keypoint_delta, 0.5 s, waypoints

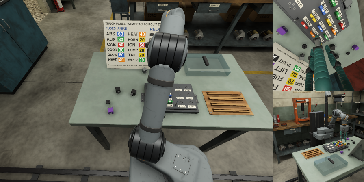R 112 530 487, -9 100 -4, 10 -3 -99, 46. Base. Head 2 54. Camera 646, 0 81 59, 100 0 0

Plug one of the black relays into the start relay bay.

R387564521524508433463471448 B500500500 E499500
